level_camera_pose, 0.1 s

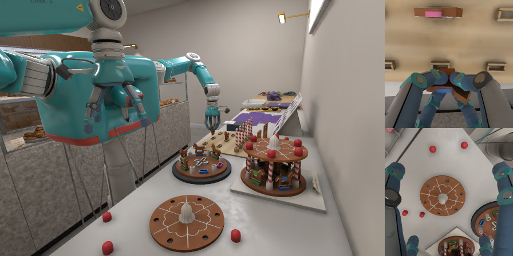R -168 88 412, 0 100 -1, 46 1 89, 126, tips 0 -73 123, 72 0 123, 0 72 123, -72 0 123. L 102 296 1039, 0 100 0, 24 0 -97, 11, tips 0 11 122, 11 0 123, 0 -13 123, -14 0 122. Base. Camera 1224, -1 27 96, 100 5 0
R458522353500600499546501589126t500500500i500500500m500500500r500500500 L526574510500600500524500403011t500500500i500500500m500500500r500500500 B500500500

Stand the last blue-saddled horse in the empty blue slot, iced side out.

L524570499500600502539502408000t500496498i492500496m500508496r507500496
